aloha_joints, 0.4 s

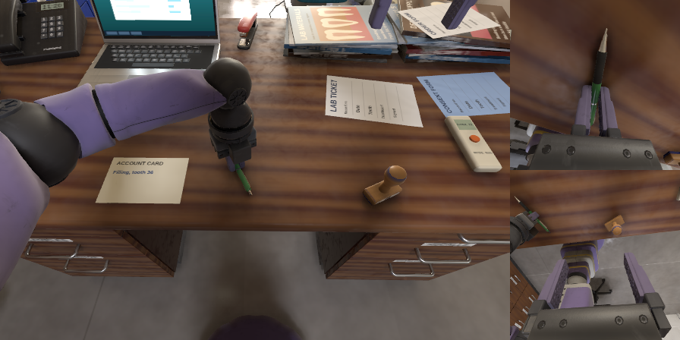R joints 122 34 -82 72 103 -115 42, 423 -164 277, 0 0 -100, 0 -100 0, 68. L joints 85 20 -88 80 78 -85 86, 421 40 12, 0 0 -100, 43 -90 0, 9. Torso joints 242. Camera 141 0 401, 56 1 -83, 1 -100 0
[1.490, 0.349, -1.541, 1.404, 1.354, -1.480, 1.503, 0.13, 2.128, 0.600, -1.431, 1.260, 1.790, -2.012, 0.732, 1.00, 0.242]

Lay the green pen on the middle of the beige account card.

[1.518, 0.359, -1.522, 1.431, 1.375, -1.518, 1.515, 0.02, 2.129, 0.601, -1.430, 1.262, 1.791, -2.012, 0.734, 1.00, 0.242]
